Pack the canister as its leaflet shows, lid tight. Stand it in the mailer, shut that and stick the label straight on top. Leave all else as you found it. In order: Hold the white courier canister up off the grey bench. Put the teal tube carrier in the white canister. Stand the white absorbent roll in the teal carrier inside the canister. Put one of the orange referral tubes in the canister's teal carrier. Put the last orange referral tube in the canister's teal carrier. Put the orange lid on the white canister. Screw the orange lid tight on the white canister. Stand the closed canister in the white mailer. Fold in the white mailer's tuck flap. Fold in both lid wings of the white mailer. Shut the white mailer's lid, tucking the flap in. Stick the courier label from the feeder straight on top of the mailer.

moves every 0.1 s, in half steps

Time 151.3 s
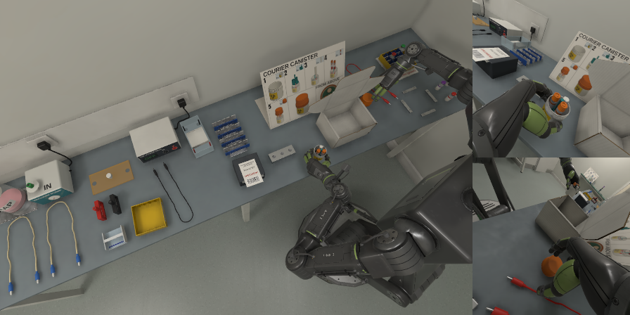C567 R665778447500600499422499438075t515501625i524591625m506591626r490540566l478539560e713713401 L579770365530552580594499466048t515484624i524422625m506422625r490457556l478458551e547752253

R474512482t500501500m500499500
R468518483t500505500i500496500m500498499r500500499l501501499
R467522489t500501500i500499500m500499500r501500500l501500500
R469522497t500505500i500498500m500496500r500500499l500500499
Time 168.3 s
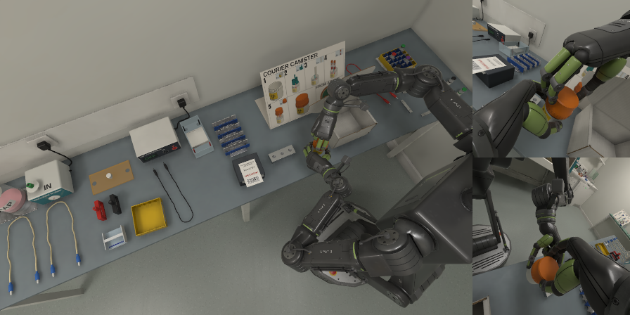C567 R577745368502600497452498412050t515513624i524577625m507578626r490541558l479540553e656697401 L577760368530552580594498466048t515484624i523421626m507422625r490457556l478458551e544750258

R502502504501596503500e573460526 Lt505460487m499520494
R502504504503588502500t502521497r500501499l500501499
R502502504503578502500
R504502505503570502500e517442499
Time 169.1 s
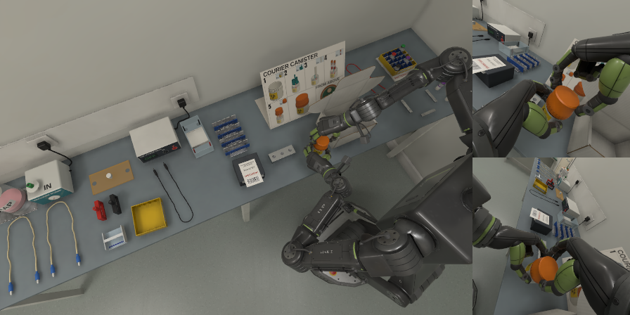C567 R577745369498600498400498506050t516513624i524577625m507578626r490543556l478542551e669681404 L577760368530552580594498466048t515485624i523422626m506422625r490457556l478458551e544749258

R504500500504578500500
R503500502504592500500
R503500502504602500500e422496471
R504498500506606501500
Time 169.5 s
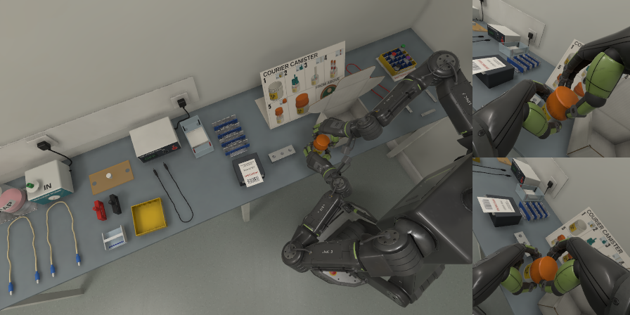C567 R578746369497600500427498569050t516513624i524577626m507578626r490543556l478542551e658680401 L577760368530552580594499466048t513485624i524422626m506421625r490457556l478458551e544749258

R504498498506602501500e409500454
R504498498506588501500
R505498499504562500500
R506498501503530499500 Lt508460487
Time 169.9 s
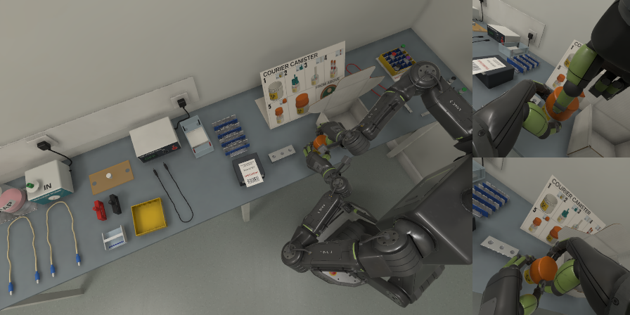C567 R578746368498600502475498597050t517512624i525577626m506578626r490543556l478542551e642682392 L577760368530552580594499466048t512485624i524422626m506421625r490457556l478458551e544750259

R505498503
hold
hold
R502500501504502500500t500512499i499494499m500494498 Lt508459487
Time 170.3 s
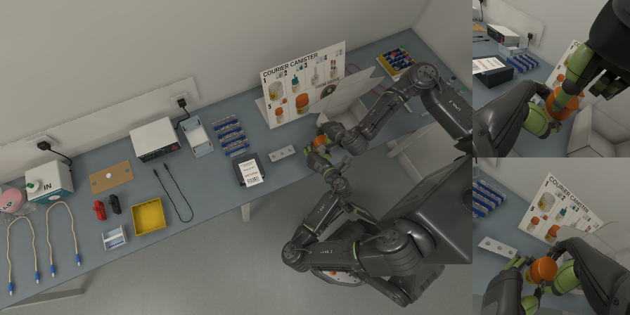C567 R578746368499600502477498597050t517512624i525577626m506577626r490543556l478542551e641682392 L577760368530552580594499465048t513485624i524422626m506422625r490457556l478458551e544750259

R500500500504506500500t500501500i500499500m500499500
Rt500498500i500502500m500502500
R503500499502494501500t500497500i500504500m500504500
R504500500500466500500t500495500i499508500m500508500r500499502l500499501
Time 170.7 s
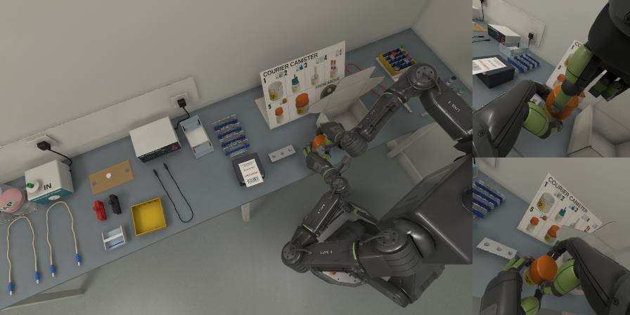C567 R577746368498600504474496597057t517509624i525581626m507581626r490543556l478542551e640682391 L577760368530552580594499466048t517485624i523422626m506422625r490457556l478458551e544749258

R502500504500436500500t499496500i499507500r500500504l501498503e550486530
R502500504498412499500t499500500i499504500m500503499r500499503l501498506
R502498501497398498500t499502500i500500499r500499506l500500504
R502498501497394498500i500499500l500500502e593502543
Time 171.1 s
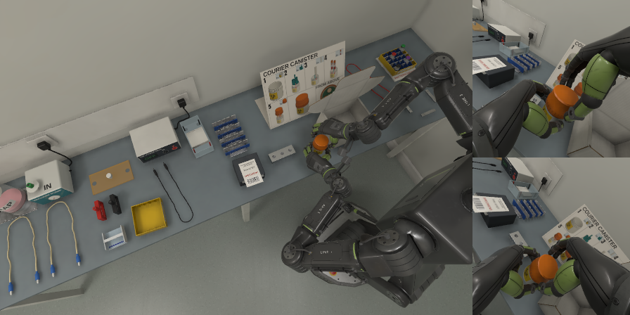C567 R577746369497600501419497559062t516508625i524585625m507585625r490541562l478540556e655680399 L577760368530552580594498466048t518485624i523422626m506423625r490457556l478458551e544749258

R502500501496396500500i500499500r500499505l500500502e583496529
R500498500496410500500r500500502e561484516
R500498500497428501500r500500502 Lt502459487i499521495
R498496499497436501500l501500501
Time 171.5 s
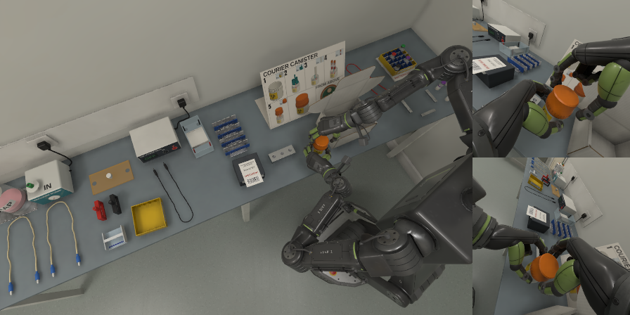C567 R577746369498600499400498499062t516508625i524585625m507585625r490541566l478540558e668678404 L577760368530552580594498466048t517485624i524422626m506422625r490457556l478458551e544750258

R498498499498438499500
R500498500498438499500e504516505
R501498498497438501500l500499501
R499496497497438501500
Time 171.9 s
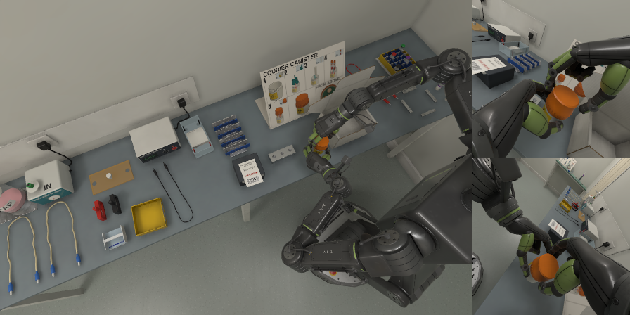C567 R577746369499600497411497455062t516508625i524585625m507585625r490541566l478539559e669682405 L577760368530552580594498466048t517485624i524422626m506422625r490457556l478458551e544749258

R502498497498430499500e477554500
R501498494498418499500
R501498494498410499500
R501496494498400499500e418530469
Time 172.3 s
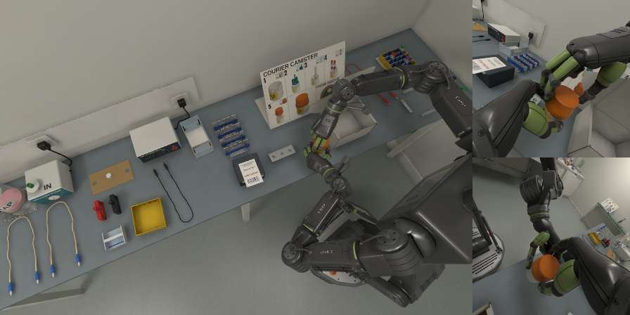C567 R577746369501600496454497411062t516508625i524585625m507585625r490541566l478539559e660694403 L577760368530552580594498466048t517485624i524422626m506422625r490457556l478458551e544750258

R503496495498392499500 Lt502459487
R503496495498390499500
R504496498498396499500e401496435
R505496499501412498500
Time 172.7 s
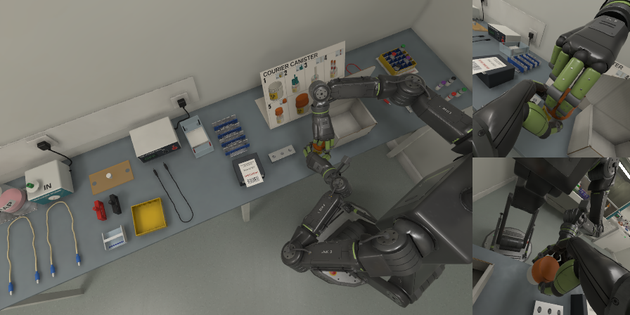C567 R577746368504600496530495405062t516508625i524585625m507585625r490541566l478539559e639696392 L577760368530552580594498466048t515485624i524422626m506422625r490457556l478458551e544750258

R505494499501436498500
R504496500501466498500
hold
hold
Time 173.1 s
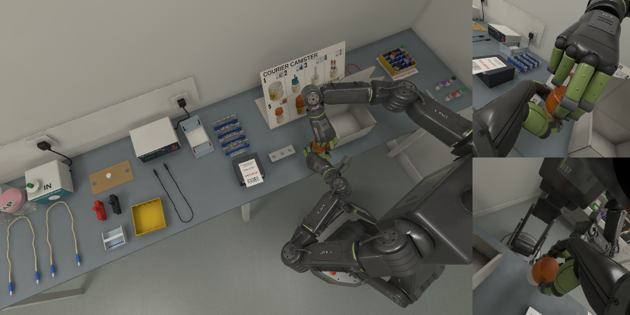C567 R577746368505600497551495414062t516508625i524585625m507585625r490541566l478539559e632696385 L577760368530552580594498466048t515485624i524422626m506422625r490457556l478458551e544750258

hold
Rt499505500i500495500m500495500
hold
Ri500495500m500495500
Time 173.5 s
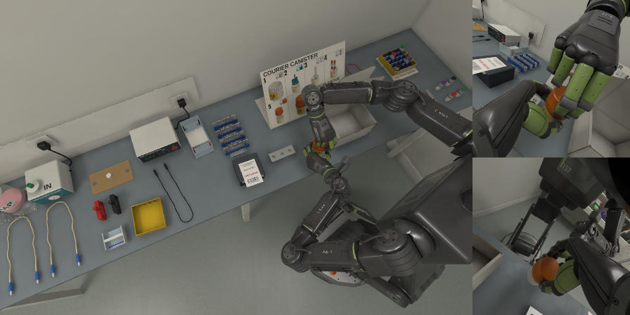C567 R577746368505600497550495414054t515512625i524581626m507581625r490541566l478539559e632695385 L577760368530552580594498466048t515485624i524422626m506422625r490457556l478458551e544750258

Rt500499500i500495500m500495500
Ri500495500m499500500
Rt500501500i500499500m500499500
Rt501511499i499497499m500496499r500500499l501500499
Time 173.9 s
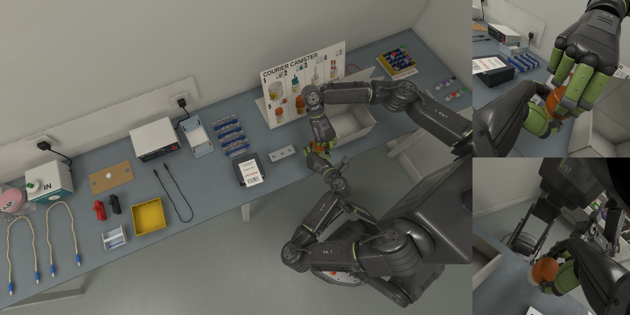C567 R577746368505600497550495414053t515511625i524578626m506580625r490541566l478539559e632695385 L577760368530552580594498466048t515485624i524422626m506422625r490457556l478458551e544750258

Rt501519498i499494499m500492498r500500497l501501497
R503498499502512501500t501521497i499491499m500490498
R501500498503538502500i499490499r500500497l501500497
R503500499505566503500t502520497i499488499m500488498r500500497l501500498e558500547
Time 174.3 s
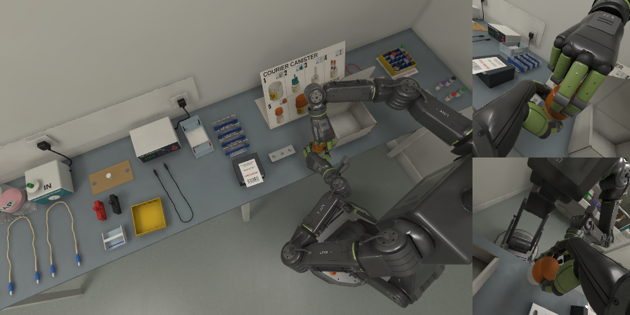C567 R577746368505600498533497406050t515514624i524578625m507580625r490540563l479539556e635696388 L577760368530552580594498466048t515485624i524422626m506422625r490457556l478458551e544750258

R502502501505590503500i499488498l500500498
R501502503503606502500m499488497r500500497l500500498e595496560
R501502503502610504500
R502500504502608504500t501521497r500501497l500501498e593478543
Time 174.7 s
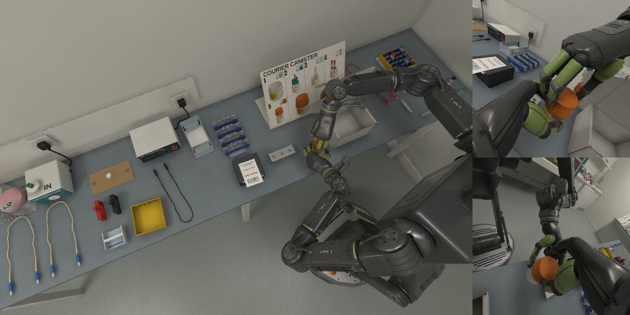C567 R577746368503600498457499410050t516513624i524577625m506579625r490540559l479540553e654695400 L577760368530552580594498466048t515484624i524421626m506422626r490457556l478458551e544749258

R502502504502600504500e578460529
R501502505503592502500e553438513
R501502505503578502500i498490499m500489498r500501498l500501499
R501500505503564502500
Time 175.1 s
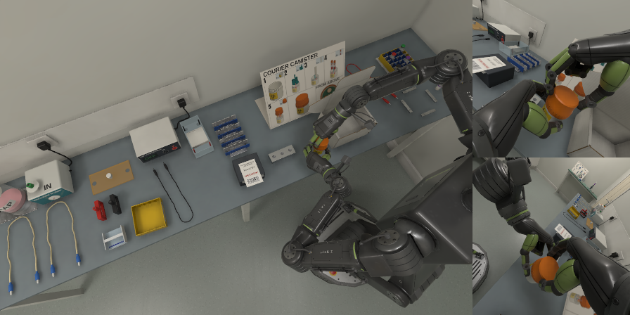C567 R576746369500600497412499453050t516513625i524577625m506579625r490542557l478541552e667683404 L577760368530552580594498466048t516484624i524421626m506422626r490457556l478458551e544750258

R503500507503558502500e504430486
R504502505503558499500t499521497r500501499l500501499
R505502503503558499500e494458487 Lt501460487
R503502502504556500500e491506499
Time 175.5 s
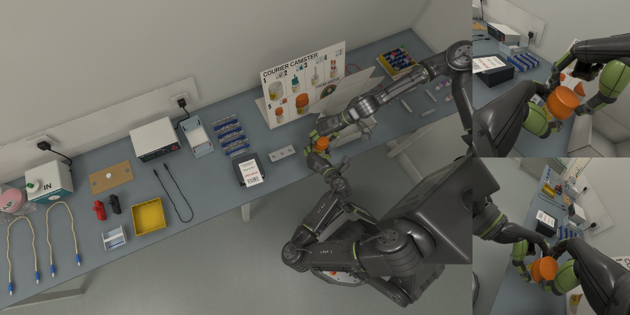C567 R577746368499600497400499493050t516513625i524578625m506579625r490543556l478542551e667670401 L577760368530552580594498466048t515485624i524422626m506422625r490457556l478458551e544750259

R503502502504558500500e492536509
R503502502503564499500e483548508
R503500502504580500500
R503498499504596500500
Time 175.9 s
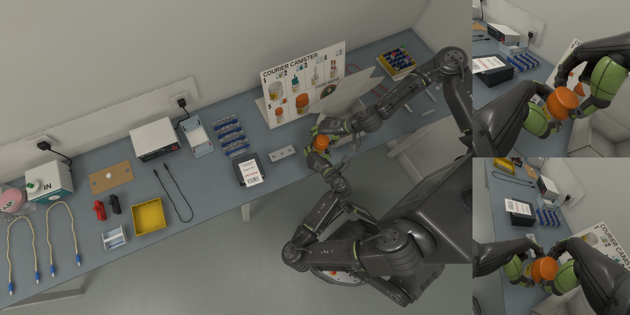C567 R577746369498600499411499546050t516513625i524577625m506579626r490543556l478542551e663678402 L577760369530552580594498466048t513484624i524422626m506421625r490457556l478458551e544749259

R503498499506606501500
R501498498505606503500t499521496
R501498498503594502500e419508456 Lt506460487
R504496500504576500500e435494456
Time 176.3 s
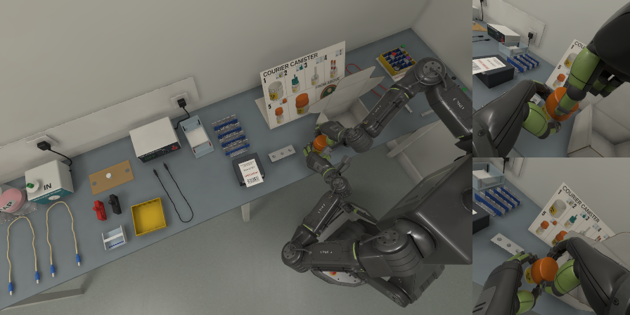C567 R577746368498600501465499593050t514512624i524577625m506578626r490543556l478542551e645679394 L577760368530552580594499466048t512484624i525422626m507421625r490457556l478458551e544749259

R506496501504544500500
Lt508460487
hold
hold
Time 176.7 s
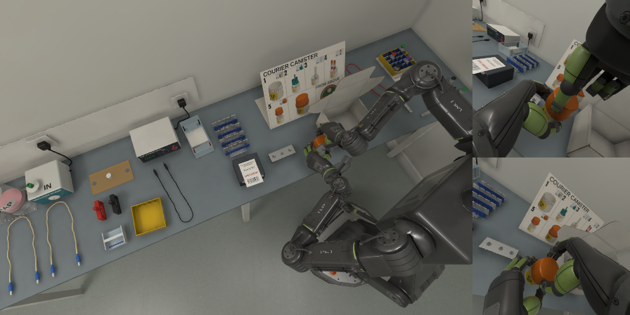C567 R577746368498600502477498597050t514512624i524576625m506578626r490543556l478542551e640679390 L578760368530552580594499465048t513484624i525422626m507421625r490457556l478458551e544750259

R503498499500500500500
hold
hold
Lt508460487i497521495
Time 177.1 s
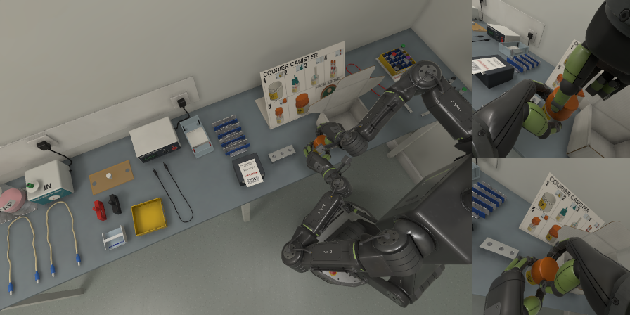C567 R577746368498600502477498597050t514512624i524577625m506578626r490543556l478542551e640679390 L577760368530552580594499465048t513484624i525422626m507421625r490457556l478458551e544750259

R503498499500500500500
hold
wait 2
Rt501521497m500490497
R508500502503502499500t500510499i500496499m500495499
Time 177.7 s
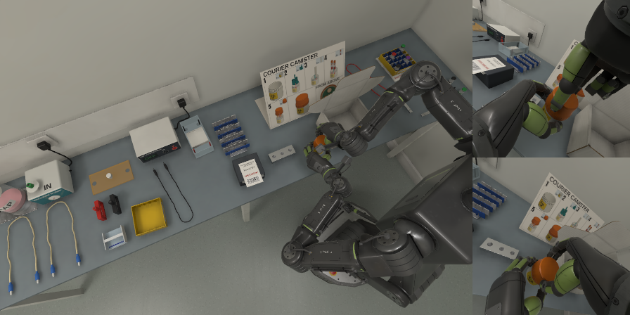C567 R577746368498600501477498597050t514513624i524577625m506578626r490543556l478542551e640679390 L577760368530552580594499465048t515485624i524422625m507422625r490457556l478458551e544750258

R509500505504506498500t500499500i500501500m500501500
Rt500498500i500502500m500502500
R506500501501494498500t500496500i499504500m500504500
R504500500501466498500t500496500i499507500m500506500r500499502l501498502
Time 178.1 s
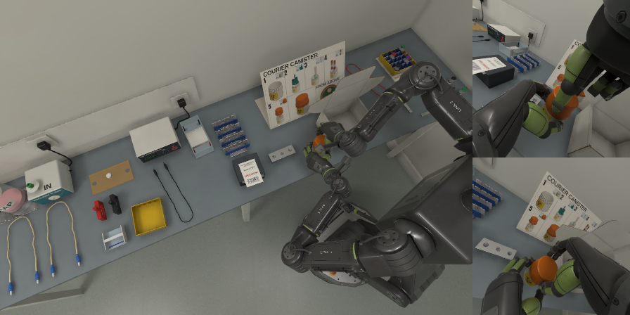C567 R577746368499600503478497598056t515509624i524580625m507581626r490543556l478542551e640679390 L577760368530552580594499466048t517485624i524422625m506422625r490457556l478458551e544750258

R503500502498434499500i500507500r500499504l500499503
R502500504497410498500t500500501i500503500m500502500r500497505l500499504e575488543
R502500504497398498500t500501500r500499506l501497504
R502498501497394498500t500502500l501498504
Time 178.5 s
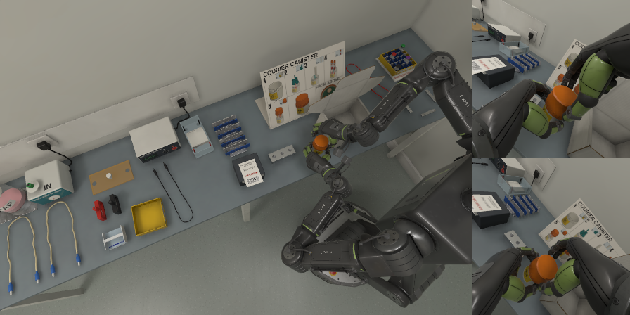C567 R577747369498600502426498567063t515507625i524585626m507585626r490540562l478540555e654677398 L577760368530552580594498466048t518485624i524422625m506423625r490457556l478458551e544750258

R501498498496396500500r500501503e582500531
R501498498496412500500r500500502l500500502e556486515
R500498500497428501500r500500502l500500502 Lt502459487
R498496499497436501500
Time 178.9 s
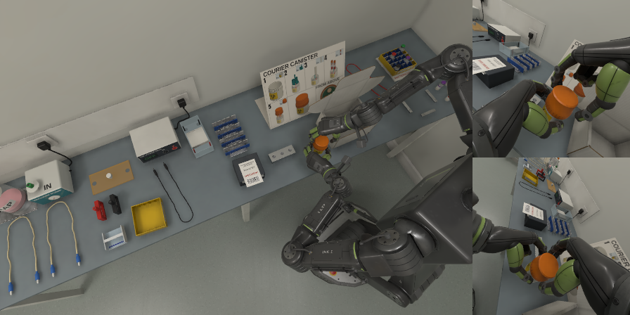C567 R577747369498600499400498506061t515509624i524585625m507585626r490540565l479539558e667676403 L577760368530552580594499466048t518485624i524422625m506422625r490457556l478458551e544749258

R500498500497438501500
R500498500498440499500e506518506
R501498498498440499500e499530506
R500498496498440499500
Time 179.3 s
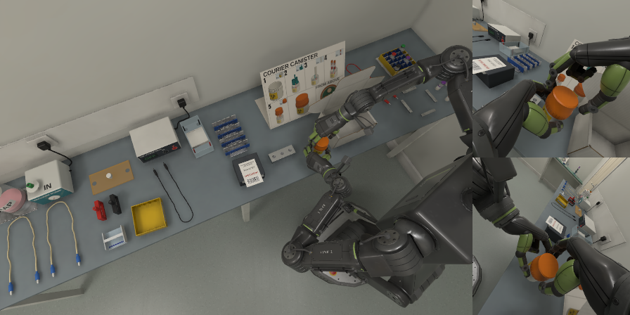C567 R577746369499600498408498462061t515509624i524585625m507585626r490541566l478539559e668679404 L577760368530552580594498466048t517485624i524422625m506422625r490457556l478458551e544750258

R500498496498432499500
R501498494497420501500 Lt502459487
R501498494497410501500e446552486
R502498497498400499500
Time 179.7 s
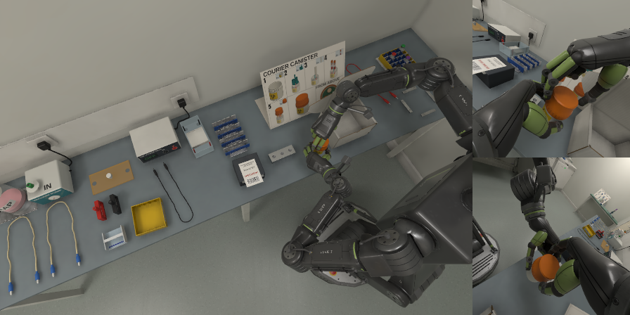C567 R577747369501600496444497418061t515509624i524585625m507585626r490541566l478539559e661692403 L577760368530552580594498466048t516485624i524422625m506422625r490457556l478458551e544749258

R502496497498394499500e406520459
R503496495498390499500
R505494496498394499500
R505496499501410498500e417496440
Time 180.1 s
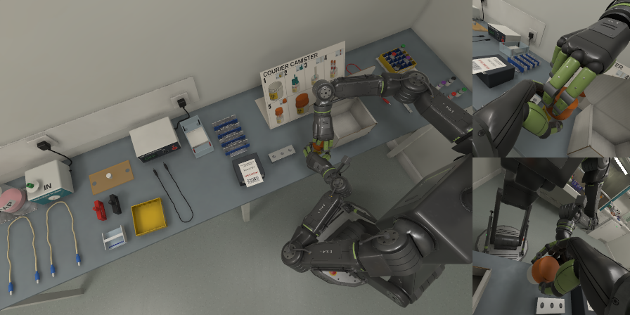C567 R577746368503600496520495402061t515509624i524585626m507585626r490541566l478539559e641696393 L577760368530552580594498466048t516485624i524422625m506422625r490457556l478458551e544750258

R504496500503432499500
R504496500503464499500
hold
hold
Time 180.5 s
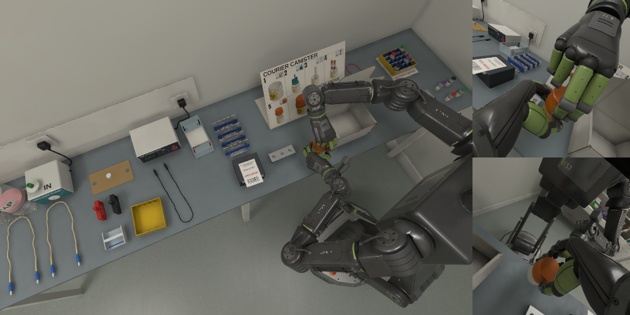C567 R577746368504600498550496413061t515509624i524585626m507585626r490541566l478539559e633695386 L577760368530552580594498466048t516485624i524422625m506422625r490457556l478458551e544750258

hold
R503498499500500500500 Lt502460487
Rt500502500i500498500m500497500
Rt500505500i500495500m500495500
